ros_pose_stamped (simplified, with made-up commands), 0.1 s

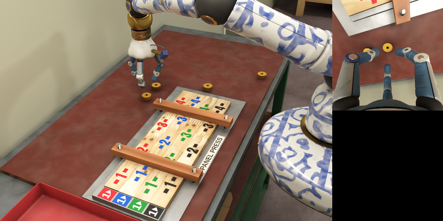R 638 -63 92, -1 0 -100, 70 71 -1, 44, tips 0 -30 147, 26 15 147, -26 15 147. Base. Camera 89 854 722, 38 -72 -58, -90 -44 -3
pose: {position: {x: 0.6378, y: -0.0628, z: 0.0923}, orientation: {x: -0.381, y: -0.924, z: 0.002, w: 0.004}}
gripper: {position: 0.0435}
thumb: {thumb_x: 0.0000, thumb_y: -0.0297, thumb_z: 0.1467}
index: {index_x: 0.0258, index_y: 0.0151, index_z: 0.1467}
middle: {middle_x: -0.0259, middle_y: 0.0146, middle_z: 0.1466}
base: {forward: 0.0000, left: 0.0000, turn_left: 0.000}

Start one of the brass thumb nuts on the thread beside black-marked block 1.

pose: {position: {x: 0.6377, y: -0.0632, z: 0.0852}, orientation: {x: -0.381, y: -0.924, z: 0.000, w: 0.000}}
thumb: {thumb_x: 0.0000, thumb_y: -0.0299, thumb_z: 0.1469}
index: {index_x: 0.0259, index_y: 0.0154, index_z: 0.1469}
middle: {middle_x: -0.0260, middle_y: 0.0145, middle_z: 0.1467}
base: {forward: 0.0000, left: -0.0001, turn_left: 0.000}
